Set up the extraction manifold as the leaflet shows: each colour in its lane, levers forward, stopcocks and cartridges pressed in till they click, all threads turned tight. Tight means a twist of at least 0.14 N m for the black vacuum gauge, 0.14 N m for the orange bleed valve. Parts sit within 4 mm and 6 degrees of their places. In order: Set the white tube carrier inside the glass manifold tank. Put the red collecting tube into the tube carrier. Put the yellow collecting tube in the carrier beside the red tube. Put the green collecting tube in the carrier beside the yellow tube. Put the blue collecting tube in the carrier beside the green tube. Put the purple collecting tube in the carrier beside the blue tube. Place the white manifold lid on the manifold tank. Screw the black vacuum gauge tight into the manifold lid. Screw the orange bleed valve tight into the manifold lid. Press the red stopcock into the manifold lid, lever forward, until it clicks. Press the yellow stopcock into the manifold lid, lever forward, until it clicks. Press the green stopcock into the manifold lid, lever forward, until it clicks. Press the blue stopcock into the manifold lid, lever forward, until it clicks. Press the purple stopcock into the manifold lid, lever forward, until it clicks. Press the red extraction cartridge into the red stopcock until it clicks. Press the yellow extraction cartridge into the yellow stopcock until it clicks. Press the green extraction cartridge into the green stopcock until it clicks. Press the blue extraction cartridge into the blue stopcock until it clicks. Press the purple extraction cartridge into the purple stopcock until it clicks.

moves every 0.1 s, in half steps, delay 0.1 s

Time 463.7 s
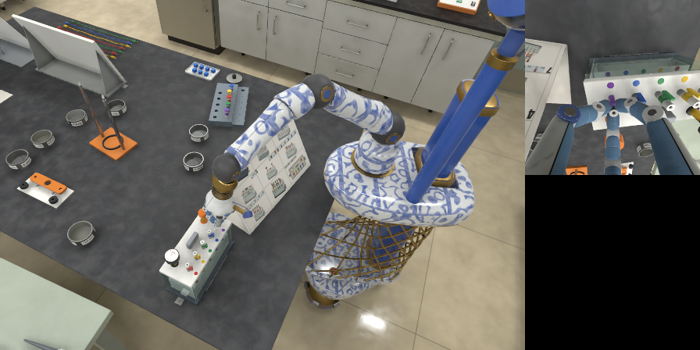C551 R473738393486599496416486448005t500491645i509505647m490507646e541650446

R498518500
R498522500
R498522500
Rt500515491i476486482m522486484
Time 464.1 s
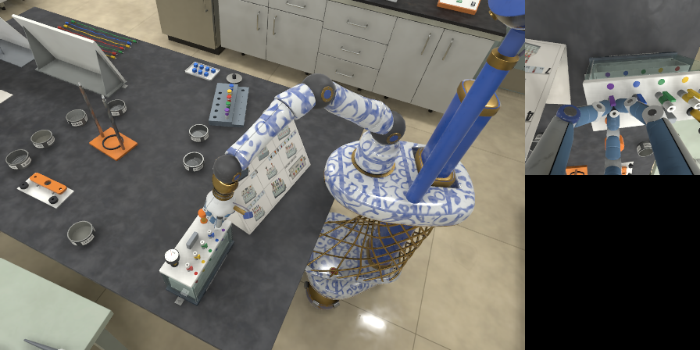C551 R473738393485599496416485448005t500491644i509506646m490507646e541650446

hold
hold
R498524502
R498526502
hold
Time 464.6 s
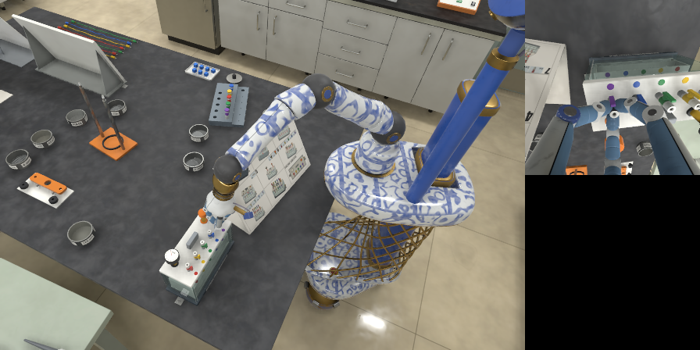C551 R473738393484599496416485448005t500492644i509505646m490507646e541650446

hold
R498518500
R498512500500500498500
R500506500500500500500
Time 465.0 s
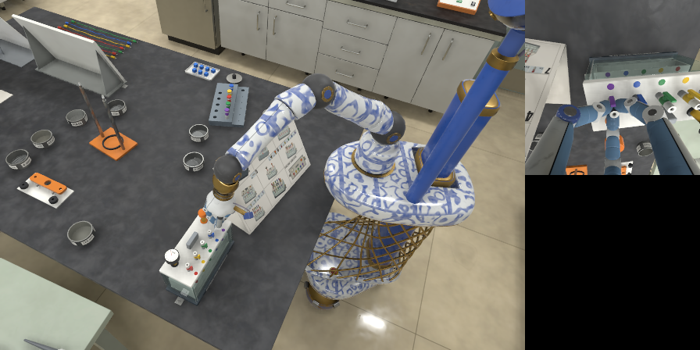C551 R473738393484599496416485448005t500491644i509505646m490506646e541650446

R500502500500500502500
R502502500503500505500
R502502500504500509500
R502502500506500511500
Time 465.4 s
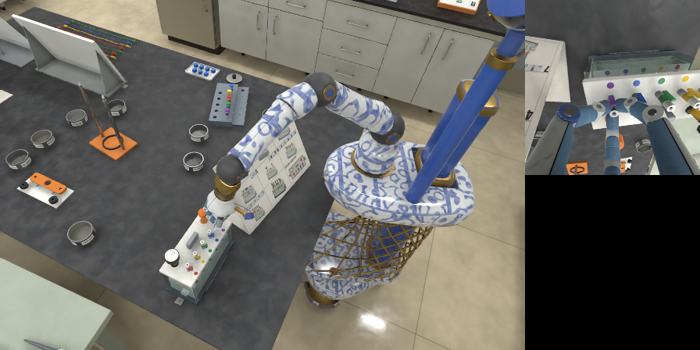C551 R473738393480598498417482447005t500491644i509505646m490506646e543648446

R502502500507500513500
R502502500507500513500
R502502500507500513500
hold
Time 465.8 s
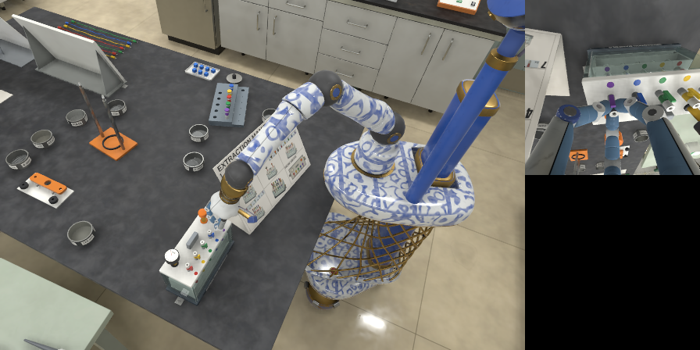C551 R473738393471596503419477446005t500491644i509505646m489506646e546645443

hold
hold
hold
R498498502
hold
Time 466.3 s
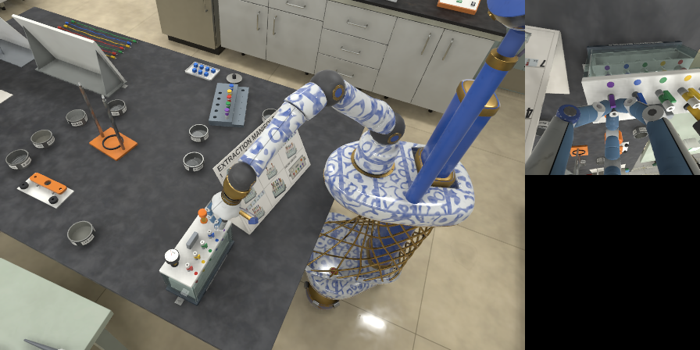C551 R473738393470595503419476446005t500491644i509505646m489506646e547645442

hold
R500496500500500502500
hold
hold
Rt500511494i481490488m519490488
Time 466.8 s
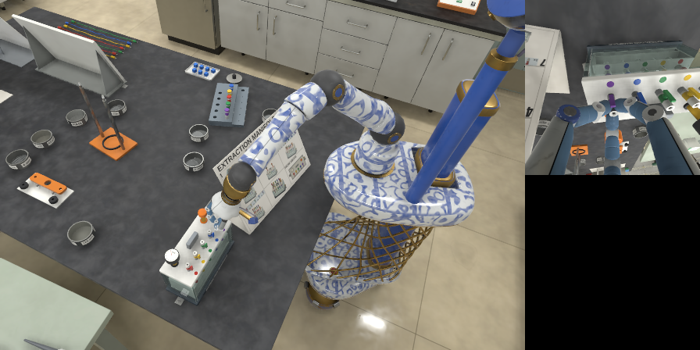C551 R473738393470595503419476446005t500491645i509505646m489506646e547644442

R502492500t500504498i493497497m507497497
R506482501t500499500i501500500m499500500
R510472500t500499500i501500500m499500500
R512468499t500498500i501500499m498500499
R512472499i501501499m499501499
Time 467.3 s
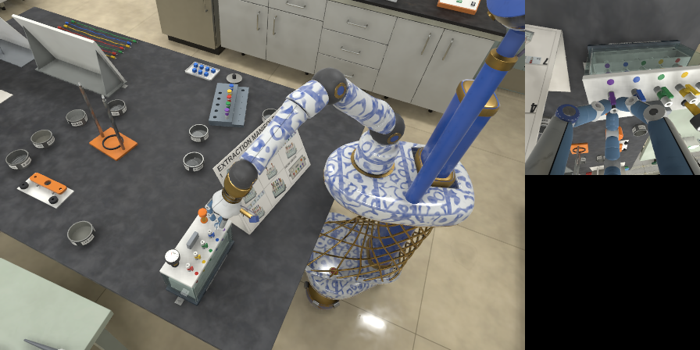C551 R474734393469595503419476446009t500490645i511506647m488507647e549642443

R506484501t500497501i502502500
Rt500497501
Rt500497501
Rt500498501
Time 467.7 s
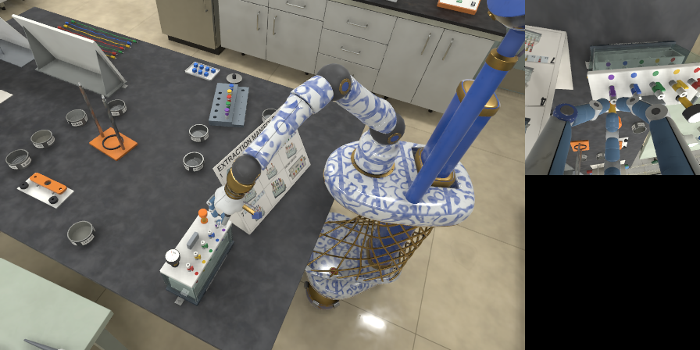C551 R475731393469595503419476446014t500485646i513507647m487507646e550640444

R500498500t500496501i503502500m497502500
R500486500500500498500t500493500i506504500m494504500
R500474500501500494500t500494500
R498468500498502480500
R494470501497504466500
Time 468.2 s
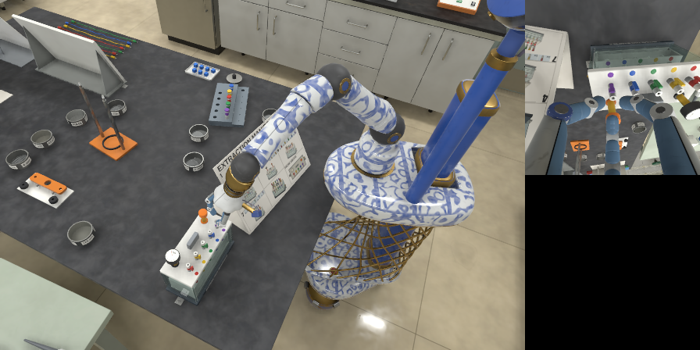C551 R476727393473596503419479446026t500479646i518511647m482511646e549642444

R494482501496502460500
R496494501496502462500
R498500502497502478500
hold
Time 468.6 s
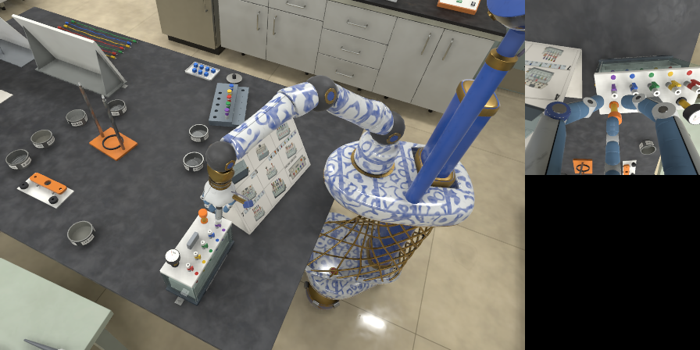C551 R475723393499600500415499448028t500478646i519511647m481511646e541653442

R500500502500500498500
R500500500
hold
hold
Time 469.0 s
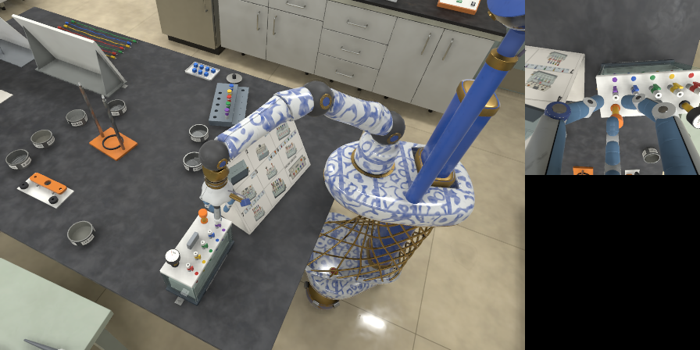C551 R475724393500600500415500448028t500478646i519511647m481511646e540653442

hold
B498499499
B494497500
B488493501
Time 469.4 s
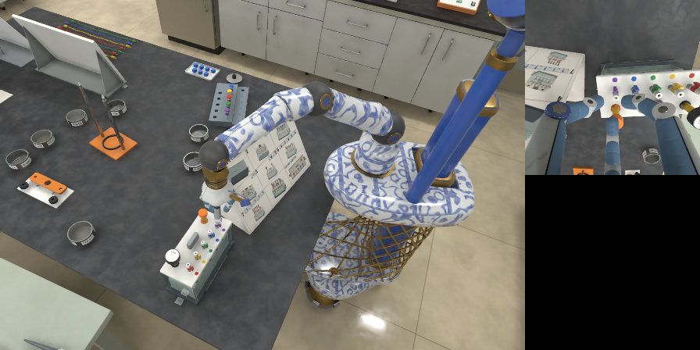C551 R476724394500600500415500448028t500478646i519511647m481511646e542653442

B482489501
B476486501
B470483501
B465480502
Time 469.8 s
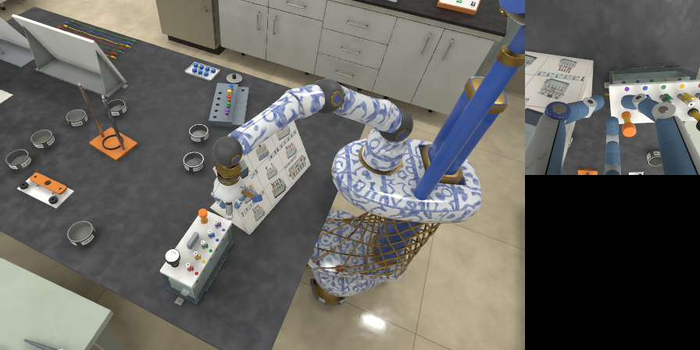C551 R487724398500600500415500448028t500478646i519511647m481511646e552653447

B460477502
B455474502
B451472503
B449470503
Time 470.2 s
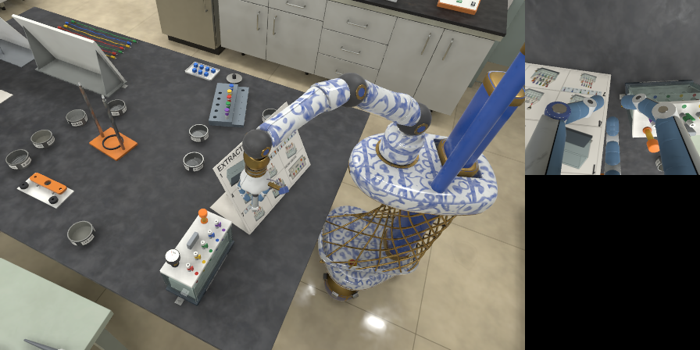C551 R507724406500600500415500447028t500478646i519511647m481511646e572653456

B446469503
B444468503
B443467503
B443467503
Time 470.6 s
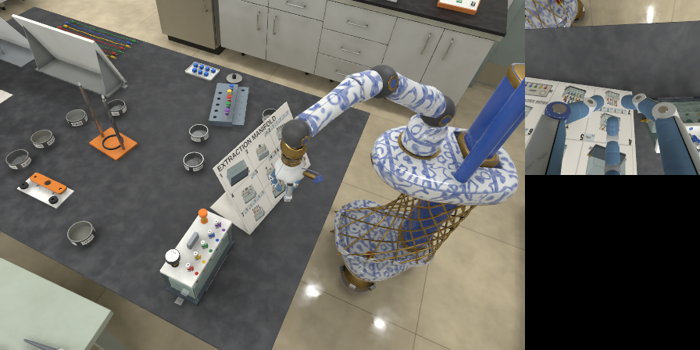C551 R533724417500600500416500446028t500478646i519511647m481511646e597653467

B443467503
B444467503
B446469503
B448471503
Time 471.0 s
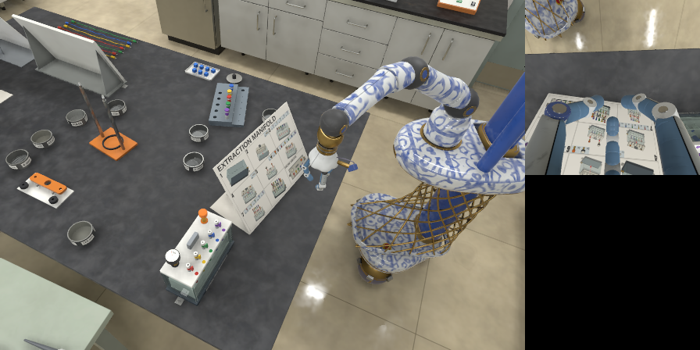C551 R558724428500600500416500446028t500478646i519511647m481511646e622653479

B452472502
B456474502
B460477502
B465480502
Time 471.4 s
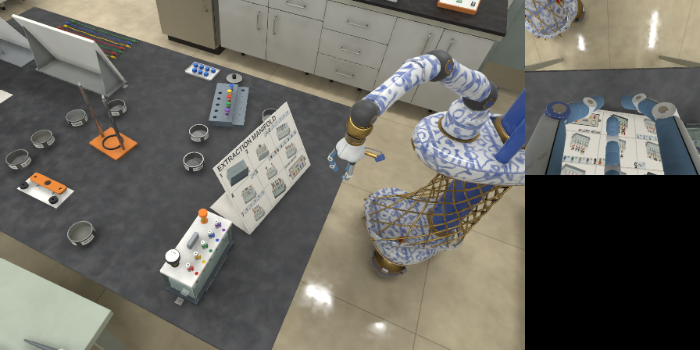C551 R578724438500600500416500445028t500478646i519511647m481511646e642653488

B471483502
B476486501
B482490501
B489494501
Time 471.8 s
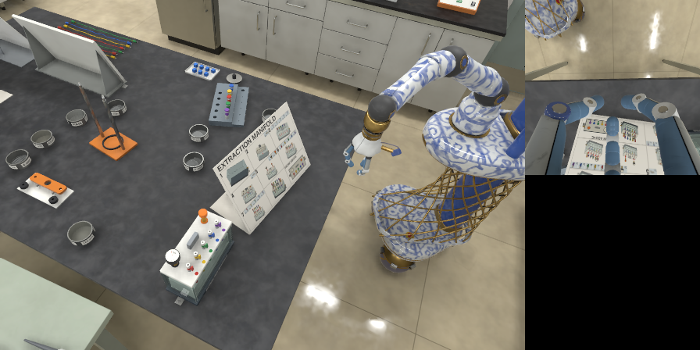C551 R590724442500600500417500445028t500478646i519511647m481511646e653653493

B495497500
B500496500
B502491500
B504483500
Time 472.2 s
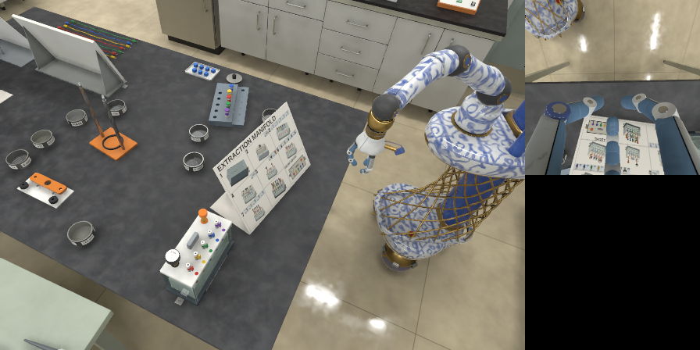C551 R591724444500600500417500445028t500478646i519511647m481511646e654653496

B505476501
B507469501
B508463501
B509456501
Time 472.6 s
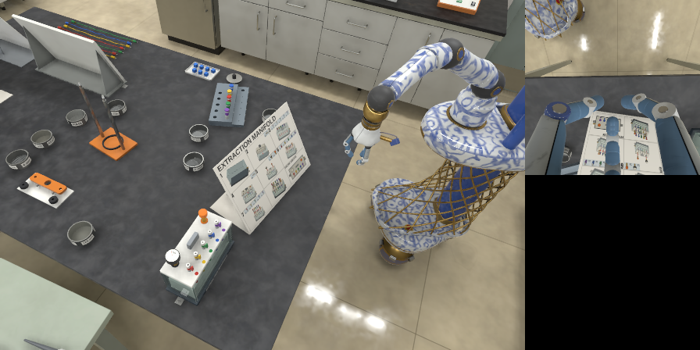C551 R589724457500600500417500444028t500478646i519511647m481511646e652653509

B510450501
B511445501
B512441501
B513437502
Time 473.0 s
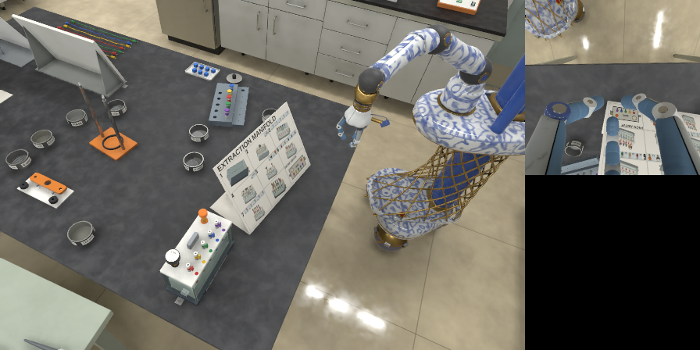C551 R585724480500600500417500444028t500478646i519511647m481511646e648653532

B514434502
B514431502
B514429502
B514429501
